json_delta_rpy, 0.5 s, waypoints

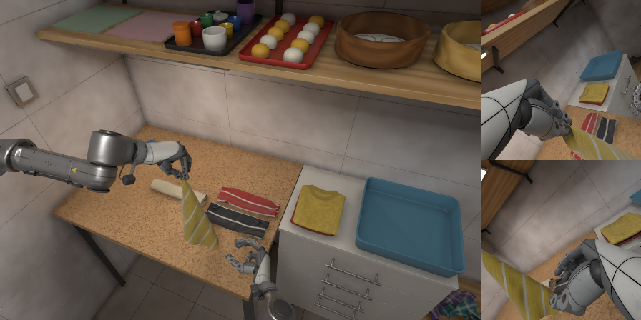R 563 -131 990, 17 95 -25, 98 -17 0, 32, tips 15 27 134, 26 75 135, 7 75 135, -11 44 71. L 632 49 1193, 23 -11 -97, -77 59 -25, 0, tips 17 -43 136, 27 -51 135, 8 -52 136, -11 -47 60. Base. Camera 176 -370 1806, 64 33 -69, 41 -91 -5

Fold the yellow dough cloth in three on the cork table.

{"right": {"position": {"x": 0.0, "y": -0.1, "z": -0.1}, "grip": 0.31, "thumb": {"thumb_x": 0.1, "thumb_y": 0.6, "thumb_z": -0.1}, "index": {"index_x": 0.0, "index_y": -0.5, "index_z": -0.1}, "middle": {"middle_x": 0.1, "middle_y": -0.4, "middle_z": 0.2}, "ring": {"ring_x": 0.0, "ring_y": -0.6, "ring_z": 0.0}}, "left": {"position": {"x": -2.3, "y": -1.3, "z": -0.4}, "rotation": {"roll": -0.1, "pitch": 0.0, "yaw": -19.4}, "thumb": {"thumb_x": 3.0, "thumb_y": -23.0, "thumb_z": -9.0}, "index": {"index_x": -3.6, "index_y": 9.0, "index_z": -3.6}, "middle": {"middle_x": -2.9, "middle_y": 8.5, "middle_z": -5.1}, "ring": {"ring_x": 0.0, "ring_y": -0.1, "ring_z": 0.0}}, "base": {"forward": -0.1, "left": 0.0, "turn_left": 0.0}}
